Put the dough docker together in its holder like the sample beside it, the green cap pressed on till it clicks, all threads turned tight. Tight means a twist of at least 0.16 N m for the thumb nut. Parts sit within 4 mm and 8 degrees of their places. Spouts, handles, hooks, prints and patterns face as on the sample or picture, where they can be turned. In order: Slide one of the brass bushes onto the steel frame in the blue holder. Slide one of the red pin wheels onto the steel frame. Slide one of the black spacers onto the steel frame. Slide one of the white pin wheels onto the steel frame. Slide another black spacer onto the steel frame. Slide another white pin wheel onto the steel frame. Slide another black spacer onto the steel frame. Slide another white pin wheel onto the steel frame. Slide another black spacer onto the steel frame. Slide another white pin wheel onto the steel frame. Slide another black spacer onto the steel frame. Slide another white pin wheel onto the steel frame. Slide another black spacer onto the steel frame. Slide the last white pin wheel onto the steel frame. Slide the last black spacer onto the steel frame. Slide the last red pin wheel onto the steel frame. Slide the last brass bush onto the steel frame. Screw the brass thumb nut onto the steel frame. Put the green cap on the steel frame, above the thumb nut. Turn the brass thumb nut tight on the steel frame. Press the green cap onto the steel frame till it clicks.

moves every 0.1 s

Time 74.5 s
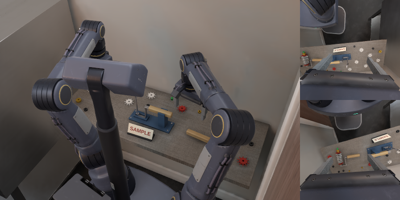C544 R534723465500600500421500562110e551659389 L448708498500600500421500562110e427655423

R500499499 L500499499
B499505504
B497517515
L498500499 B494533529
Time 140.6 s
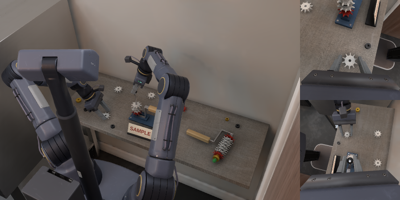C544 R475753531458591505518502598020e517682453 L438795533549586488477500403050e366695497

R499529499 L500505499500500500460
R501532498501500502500 L500501499500500500460
R502531498502500504500 L500500499501500500460
R502527498503500505500 L500499499501500500460
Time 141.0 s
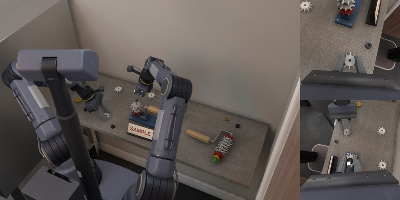C544 R475768531455589507518501598019e520686456 L438796533549586489477500403031e365696497

R502521499503500505500 L500501498500500501468
R501513499
R501507499501500502512
R500503498
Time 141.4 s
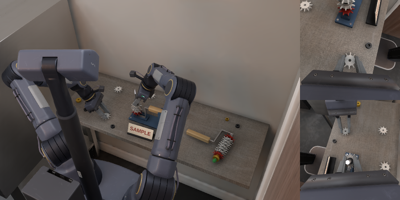C544 R475773531451587509517500598019e523689457 L438796533549587489477500403031e366695497

hold
hold
hold
hold
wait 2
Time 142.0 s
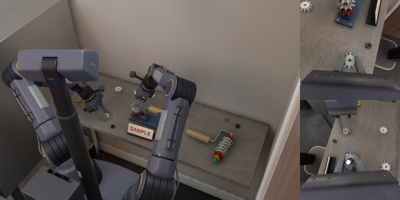C544 R475773531451587509518500598031e524689457 L438796533549587489477500403031e366695497

R506494499 L501493498
R514488499 L502482498499500500500
R529482500500502500500 L509463499500502499500
R542482502500504500505 L516449499500504498500e506480488
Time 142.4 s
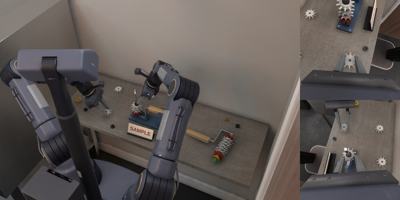C544 R483768531451587510519500598031e526687455 L440786533549586488476500403031e367691494

R554485504500509500500 L525443498499507498500e510481491
R561488504500514500500 L531441498499508498500e514484496
R564492504500518500500 L537441499499510497500
R565496502500520500500 L540443499499510497500
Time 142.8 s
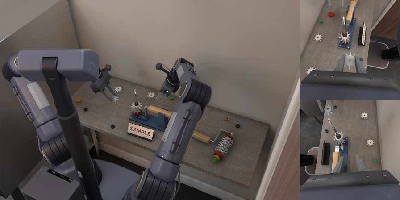C544 R505764532453587518536500593036e535685448 L451765533550585482466500406031e372684491

R565500501500522500500 L544447498499509497500
R564501499500523500500 L545451498499508497500
R564503497500524500500 L545458498500506498500e523502516
R564505495500524500500 L541469497500504498500
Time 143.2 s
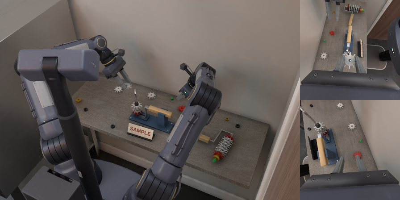C544 R535765531463587533567500574036e542683441 L471743531550583474455500411031e381682496

R565506493500524500500 L531488497
R564506491500524500500 L519504497
R562508489501523499500e516503488 L508512498500500499500
R561509487501522499500 L502511498
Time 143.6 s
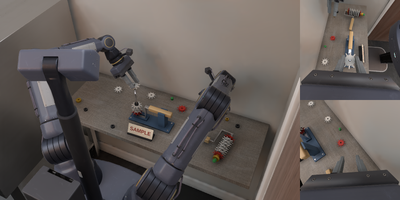C544 R561768526476586544588500548036e548683435 L478744530551582473454500411031e386683499

R562511484500521500500 L500509498
R561512482500519500500 L500505498
R558515480500515500500 L500502499
R555518479500511500500 L499500499
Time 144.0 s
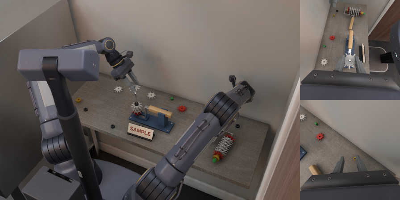C544 R586774518487586549597501524036e554686431 L479746530551582474454500411031e386684500

R545520480500506500500
R536521481
R521520487
R510518493500500499500
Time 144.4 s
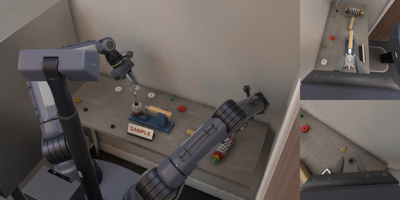C544 R599783511489586549598501521036e561693429 L479746530551582474454500411031e386684500

R502513497
R500508498
R499503499
hold
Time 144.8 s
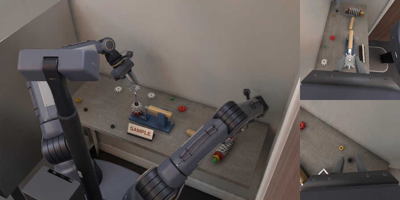C544 R599786511490587549598500521036e563695430 L478746530551582474454500411031e386684500

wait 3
R499499500
R498499500 L498500500
hold
hold
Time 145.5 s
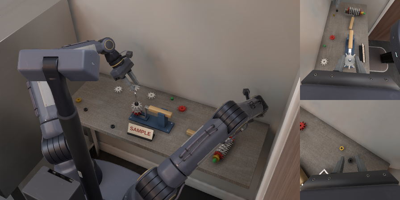C544 R599786511490587549598500521036e562695430 L478746530551582474454500411031e386684500

L500499499
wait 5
R499503499 L500501498
R499508499 L500503498
R499514498 L500506498
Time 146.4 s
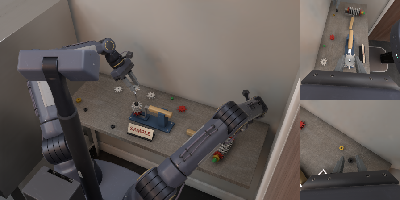C544 R599788511490587549598500521036e563696430 L478747530551582474454500411031e386684500

R500517498 L499508499
R500516499 L498512499
R499514499 L498517500
R500509499 L498527500
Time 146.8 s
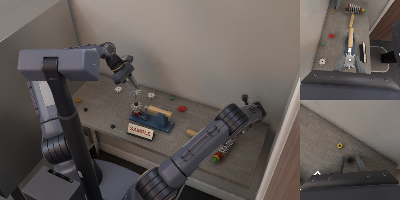C544 R599795511490587549598500521036e564700431 L478754530551582474454500411031e386686501

R499505499500500500464 L499535500e500517513
L499536499501500502500e503515513
L500532498502500505500e507510510
L501523498503500506500
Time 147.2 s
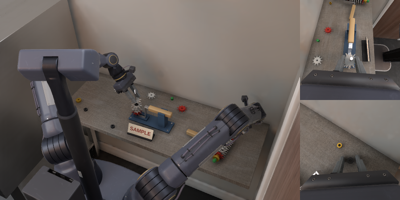C544 R599796511490587549598500521030e565701431 L478768530547584475453500412031e387691506

R500499499 L501513499503500505513
L500505499502500503500
hold
hold
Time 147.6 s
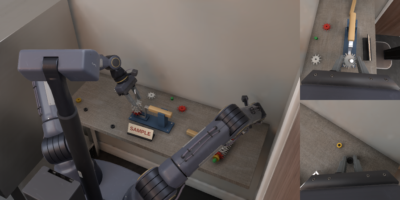C544 R599796511490587549598500521020e565701431 L479770530544587477453500411041e389691506

hold
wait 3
R498492500 L495495503
R494482500 L489490508500499500500
R482469502500498499500 L480487522500495500500
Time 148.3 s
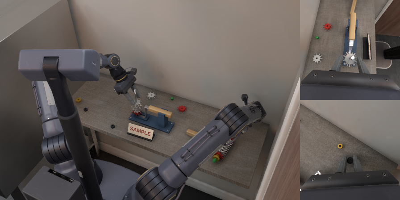C544 R598793511489587549598500521020e564698431 L477769532544587477454500411044e388690505

R469461503500496499500 L473488536500491500506
R455458506500491499500e481470494 L469494550500485500500
R448461507499487500500e482474495 L469501555500481500500
R443465508499482500500 L469508558500478500500
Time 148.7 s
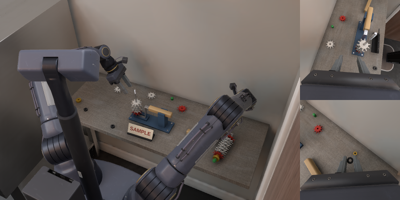C544 R584779513486587548596499530020e556686428 L468766548548586484468500405044e385692505

R441468507499480499500 L471511557500477500500e498517510
R440471506499479499500 L472517555501478500500e500522513
R439470507499478499500 L474521553501481500500e504525515
R439473507499477500500 L478525544501486500500e505527516
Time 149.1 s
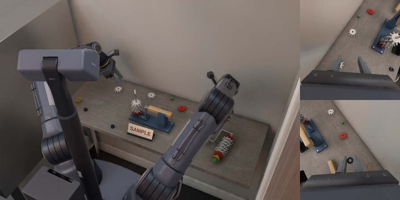C544 R557765518474588540581498558020e548679428 L455773574550586500502499400050e385700510

R438474507498476500500 L484528534500492500500
R438475507498477499500 L490526519
R437476507498477499500 L496522507501499501500
R438477506499477500500 L499514500
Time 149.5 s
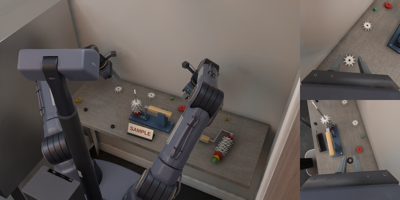C544 R531755523464589526557499582020e541676433 L450783585550587504509499400050e387709515

R438478506499478500500 L500509498
R438480507498480499500 L500503499
R436480507498481499500
R436482507498483500500
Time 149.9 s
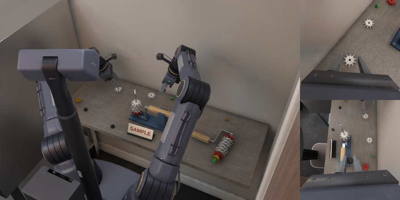C544 R506746527459590512530501595020e531677442 L450786585550587504509500400050e387710515

R438484506499486500500
R442489506499492500500
R447494505500497500500
R463503503
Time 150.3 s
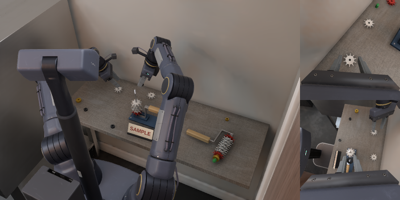C544 R484742530458591505517503598020e519679451 L450786585550587504509500400050e387710515

R476509501
R490512499
R498510498
R501507498e505504503
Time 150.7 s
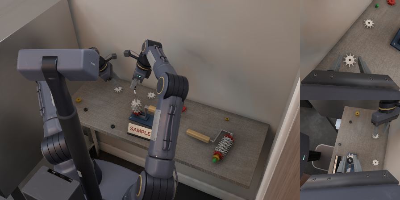C544 R475746531458590505518502598020e517680452 L450786585550587504509500400050e387710515

R501504498
R501502498
hold
hold
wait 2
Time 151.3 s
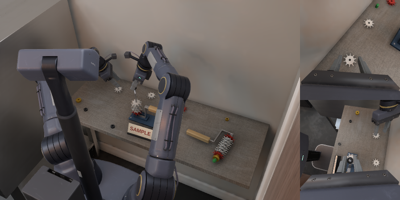C544 R475747531458590505518502598020e518681452 L450786585550587504509500400050e387710515

R501499498 L501499498
R502499498
L501498498
hold
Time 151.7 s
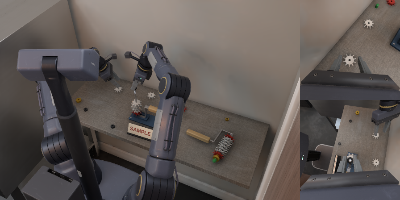C544 R475747531458590505518502598020e518681452 L451786584550587504509500400050e387710515

hold
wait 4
R501501498 L501503499
R501503498 L501508499
R501506499 L501513498
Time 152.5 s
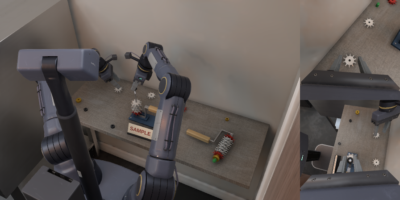C544 R475748531458590505518502598020e518681452 L451788584550587504509500400050e387711516

R500508499 L500517498
R499512499 L500517499
R498516499 L500514499
R499525499 L501509498
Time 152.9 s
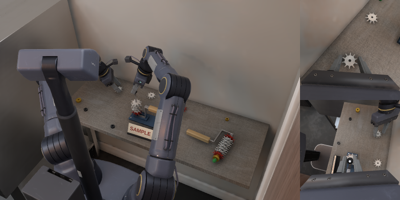C544 R475754531458590505518503598019e518682454 L451795584550587504509500400050e388714517

R500531499 L500505498500500500460
R501532498501500502500 L500501499500500500460
R502527498502500504500 L500500499500500500460
R502519498503500506500
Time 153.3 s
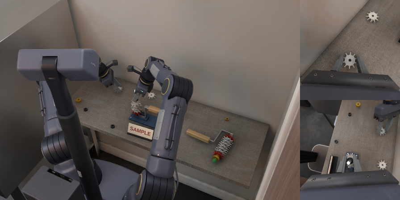C544 R475767531454589507518502598019e521686456 L451796584550587504509500400034e388715517

R501511498503500505512 L501499499500500500460
R501505498502500503500
hold
hold
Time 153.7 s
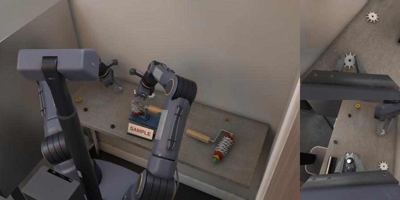C544 R475769531451587509518500598031e524687456 L451796584550587504509500400032e388715517

hold
hold
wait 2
R507494500 L501493498
R516490502500501500500 L502483496
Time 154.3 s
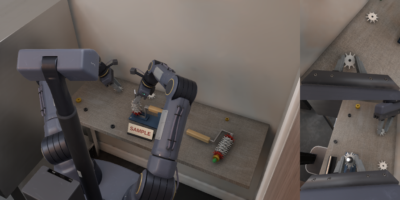C544 R477768531451587509518500598031e524687456 L451794584550587504509500400032e388715517

R531489511500507500500 L506467489500501499500e495483493
R541492522500515500519 L510455481500503498500
R543500539500522500500 L515448473499505498500
R534509551501527500500 L519449466499507498500
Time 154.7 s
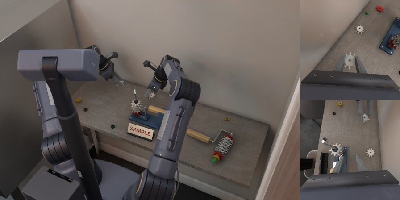C544 R493766543454587520540500592044e527689456 L455776576552586501504499400032e385704512

R520519559501529500500 L523452461499508498500
R506523559501527500500 L524454457499508498500
R494526551501521500500 L525458456499508498500e498475482
R489529541501515500500 L526458453499509498500
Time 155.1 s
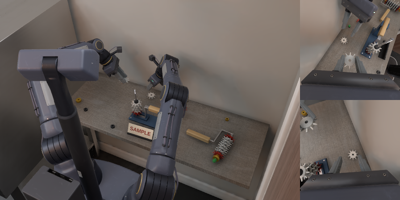C544 R496776566464587534568500573050e519704468 L464758558554584495493498400032e384690504

R490527524 L527461452499509498500
R494524511501503500500 L528463451499507498500
R497516503 L527470453499505498500
R499510500 L523477459499503498500
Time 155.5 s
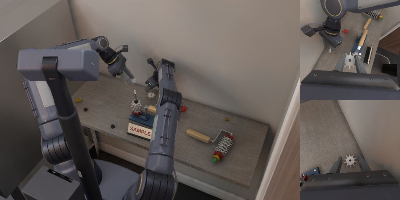C544 R494785571465587536572500570050e514716473 L473746541555583489485497401032e385680495

L517488468e500491491
L512499477
L506507488
L503509494
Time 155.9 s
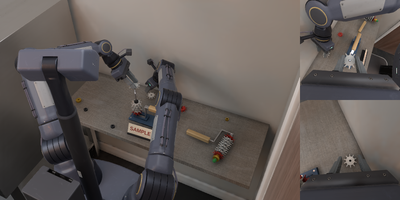C544 R494786571465587536572500570050e514717473 L478745531556582488483497401032e385677492

R500499498 L501507498
L500504499
L500501499
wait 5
L501501498
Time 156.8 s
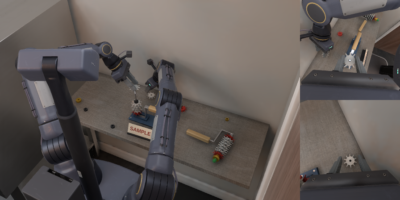C544 R494786571465587536572499570050e514716473 L478746531556582488483497401032e385678493

L501503497
L501506497
L500508498
L499512499
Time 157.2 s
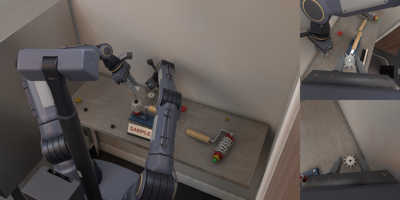C544 R494786571465587536572499570050e514716473 L479749530556582488483497401032e385678493

L498516500
L499523499
L500528499501500500500
L501528498502500502500
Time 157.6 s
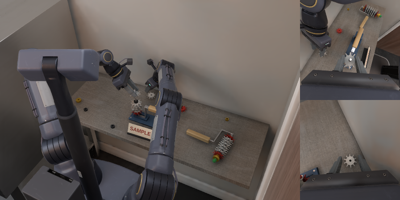C544 R494786571465587536572499570050e514716473 L478758531556582488483497401032e385681497

L501524498502500504500e507507510
L501517498503500506500e509503507
L501510498503500506512
L501504499
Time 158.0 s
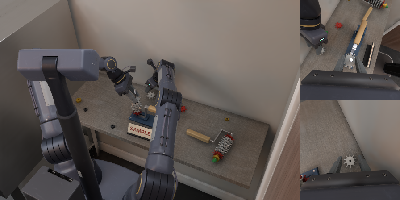C544 R494786571465587536572499570050e514716473 L479766530550586491483499401032e388682499

L501500499
hold
hold
hold
hold
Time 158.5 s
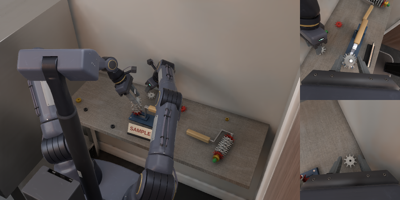C544 R494786571465587536572499570050e514716473 L479766530549586491483500401044e389682499

hold
L494495498
L485491496500501500500
L470495488500503500500
L458504478500505500491
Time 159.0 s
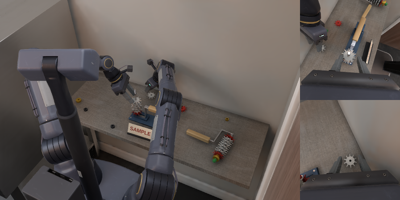C544 R494786571465586536572500570050e514716473 L473764529549586491481500402044e384680495

L451516471500507500500
L452526469500508500500e471502483
L461533473500507500500e476509492
L471535479500506500500e483512500
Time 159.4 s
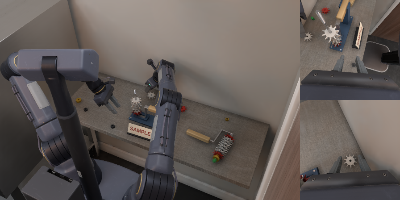C544 R494786571465587536572499570050e514716473 L453774519549586486472500404035e372679488

L483531485e490513507
L492524492e495512510
L497516496e499510509
L499510498500500501500e500507506
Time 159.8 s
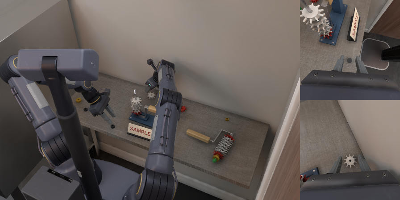C544 R494786571465587536572499570050e514716473 L448785515548586484469500405035e369684490

Le501503504
hold
hold
hold
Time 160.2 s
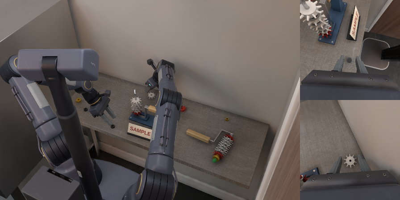C544 R494786571465587536572499570050e514716473 L448786515548587484469500405035e369685491

L500506500
L500513500
L501519499
L501521498
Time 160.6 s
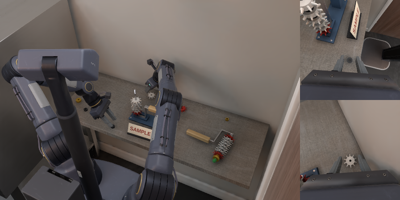C544 R494786571465587536572499570050e514716473 L448791515548587484469500405035e370688494

L500517499
L500510499500500500465
L500504499
hold
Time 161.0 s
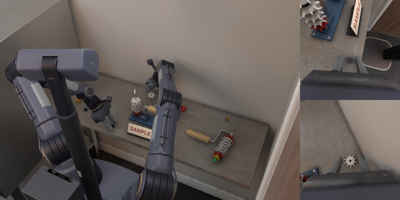C544 R494786571465587536572499570050e514716473 L448796515548586484469500405035e370691497

hold
hold
hold
hold
hold
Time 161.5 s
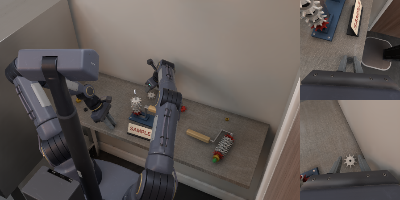C544 R494786571465587536572499570050e514716473 L448796515548586484469500405019e370691497

L501491499
L502481500
L506465502500501499500
L511452505e501481482
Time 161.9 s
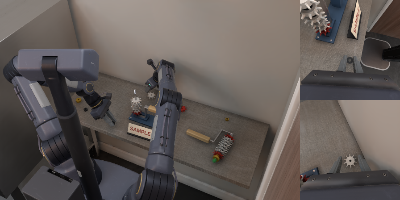C544 R494786571465587536572499570050e514716473 L448791515548586484469500405019e371687494

L517444509499502498500
L523440512499503498500
L529441515499503497500
L532443516499503497500e514495505
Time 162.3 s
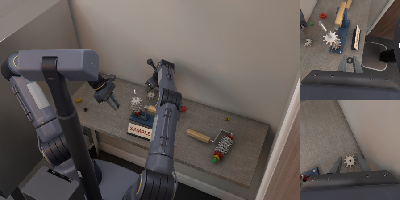C544 R494786571465587536572499570050e514716473 L458765520550585481466500406019e374679488

L534446518499503497500e515501512
L536449519499503497500
L534459517499502498500
L532470515499501498500
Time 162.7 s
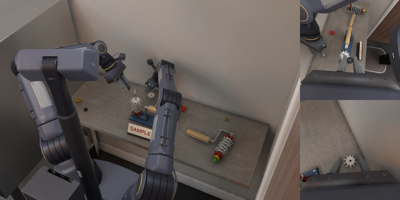C544 R494786571465587536572499570050e514716473 L472745528552583478462499408019e382679493

L522490509
L514506505
L506512501
L502511499
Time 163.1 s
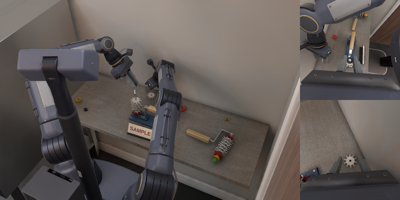C544 R494786571465587536572499570050e514716473 L479745531553582477462499408019e386682498

L500508498
L501505498
hold
hold
